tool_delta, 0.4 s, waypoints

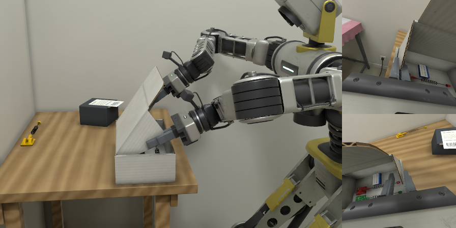R -64 340 1249, -79 61 -8, -9 2 100, 25. L -47 376 979, -90 41 -13, -15 -2 99, 2. Base. Camera 485, 0 29 96, 100 -1 0

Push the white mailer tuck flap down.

R516503451500499500550 L500500500500499500501 B500500500
